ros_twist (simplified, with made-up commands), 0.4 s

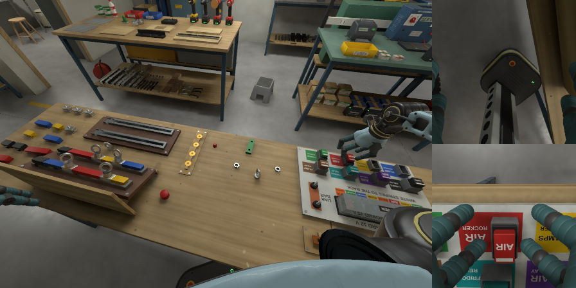R 350 -637 931, 12 -5 -99, -50 -87 -1, 50, tips 19 -34 131, 19 32 131, -19 24 130, -19 -25 130. L 336 397 1083, 0 0 -100, 68 -73 0, 112, tips 19 66 131, 19 -66 131, -19 -66 131, -19 66 131. Base. Head -16 50. Camera 126 -22 1448, 61 -18 -77, -28 -96 0

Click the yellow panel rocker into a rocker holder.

right_twist: {linear: {x: -0.007, y: 0.058, z: 0.123}, angular: {x: 0.01, y: 0.03, z: 0.18}}
right_gripper: {position: 0.063}
right_thumb: {thumb_x: 0.000, thumb_y: 0.000, thumb_z: 0.000}
right_index: {index_x: 0.000, index_y: 0.000, index_z: 0.000}
right_middle: {middle_x: 0.000, middle_y: 0.014, middle_z: 0.002}
right_ring: {ring_x: 0.000, ring_y: -0.011, ring_z: 0.001}
left_twist: {linear: {x: -0.001, y: 0.000, z: 0.000}, angular: {x: 0.00, y: 0.00, z: 0.00}}
left_gripper: {position: 0.112}
left_thumb: {thumb_x: 0.000, thumb_y: 0.000, thumb_z: 0.000}
left_index: {index_x: 0.000, index_y: 0.000, index_z: 0.000}
left_middle: {middle_x: 0.000, middle_y: 0.000, middle_z: 0.000}
left_ring: {ring_x: 0.000, ring_y: 0.000, ring_z: 0.000}
cmd_vel: {linear: {x: 0.000, y: 0.000}, angular: {z: 0.000}}
head: {pan: 0.00, tilt: 0.00}
